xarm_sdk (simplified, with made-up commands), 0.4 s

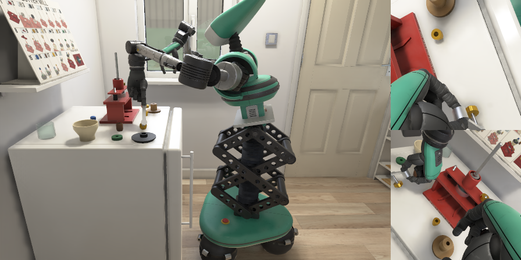R 394 112 1052, -8 12 -99, 80 61 1, 21, tips 15 22 124, 15 72 125, 6 44 74, -10 40 66, -21 39 60. L 428 351 949, -32 54 -78, -42 66 62, 2, tips 16 -35 124, 16 -59 125, 7 -45 62, -11 -43 56, -22 -42 51. Base. Camera 1 1309 1219, 20 -92 -35, -98 -22 2
right.set_servo_cartesian([394.1, 111.5, 1051.8, 179.6, -8.0, 127.3])
right.set_gripper_position(185)
right.move_thumb(14.9, 22.0, 123.9)
right.move_index(15.2, 71.9, 125.1)
right.move_middle(6.2, 43.9, 74.3)
right.move_ring(-9.6, 39.8, 66.0)
right.move_little(-21.0, 38.8, 59.8)
left.set_servo_cartesian([428.0, 350.7, 948.6, 141.5, 0.9, -148.2])
left.set_gripper_position(17)
left.move_thumb(15.9, -35.3, 124.1)
left.move_index(15.9, -59.3, 125.0)
left.move_middle(6.7, -45.2, 62.2)
left.move_ring(-10.5, -42.6, 55.8)
left.move_little(-22.0, -41.7, 51.3)
base.move(0.0, 0.0, 0.0)

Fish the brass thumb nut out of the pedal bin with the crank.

right.set_servo_cartesian([394.1, 111.5, 1051.9, 179.6, -8.0, 127.3])
right.set_gripper_position(182)
right.move_thumb(15.0, 21.8, 123.9)
right.move_index(15.0, 72.0, 125.1)
right.move_middle(6.1, 43.9, 74.2)
right.move_ring(-9.7, 39.8, 65.8)
right.move_little(-21.2, 39.3, 59.4)
left.set_servo_cartesian([424.4, 355.9, 954.2, 141.5, 0.9, -148.2])
left.set_gripper_position(0)
left.move_thumb(17.2, -45.4, 121.1)
left.move_index(17.9, -48.7, 121.1)
left.move_middle(6.7, -44.8, 62.4)
left.move_ring(-10.3, -42.5, 55.8)
left.move_little(-21.6, -41.7, 51.2)
base.move(0.2, -0.1, 0.0)
